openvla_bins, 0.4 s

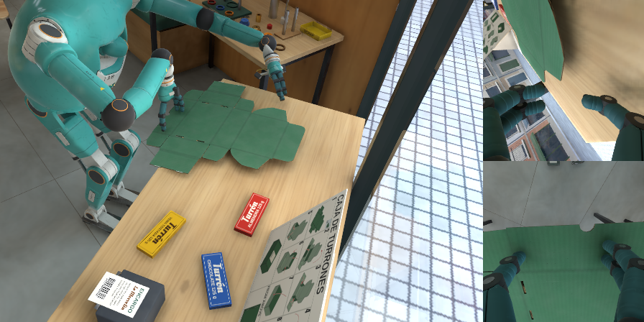R -260 -163 1479, 2 75 66, 34 -63 70, 110, tips 0 -64 146, 12 63 146, -12 63 146. L 161 -245 1551, 24 95 -19, 13 16 98, 46, tips 0 32 130, 12 -31 131, -12 -31 131. Base. Camera 959, 10 -70 -70

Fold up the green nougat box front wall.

128 131 131 128 128 128 223 128 128 128 128 128 128 128 128 128 128 128 128 128 128 128 94 128 128 128 128 128 128 128 128 128 128 128 128
